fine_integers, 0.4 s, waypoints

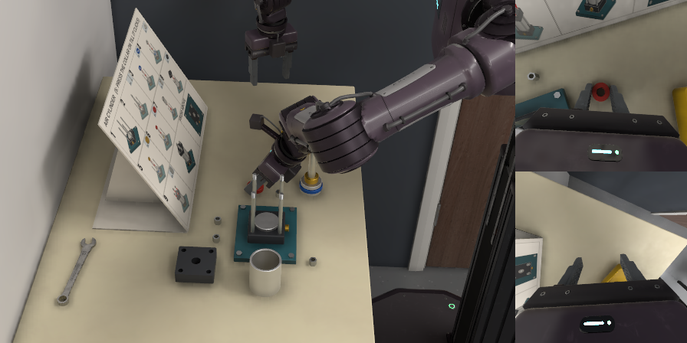R 448 -285 934, 0 0 -100, -91 -43 0, 70. L 467 20 867, 48 -22 -85, -42 -91 0, 33. Base. Camera 424 1305 1995, 2 -76 -65, -100 -4 2
44819,-28455,93431,-26493,16825,-5,7033,46690,1955,86738,28438,-6251,8152,3332,0,0,0

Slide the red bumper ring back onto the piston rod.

44822,-28457,93429,-26501,16831,-15,7033,44401,1886,95718,27195,-9510,7417,3183,-14,-12,-2
